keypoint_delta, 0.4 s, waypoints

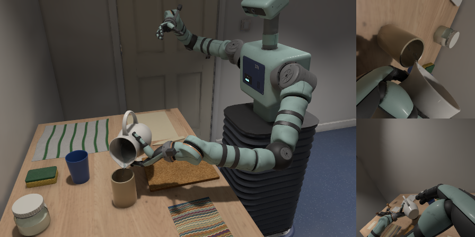R -26 196 1182, 48 32 -82, -86 0 -51, 81, tips 13 -10 103, 18 89 104, 3 90 105. L -154 458 707, -87 -42 28, 44 -90 2, 81, tips 12 10 103, 18 -86 105, 3 -88 105. Camera 624, 0 45 89, 100 0 0

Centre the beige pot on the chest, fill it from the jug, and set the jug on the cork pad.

R500500500501500501501500501 L500497500493509489504489499t503458502i499526502m501526499
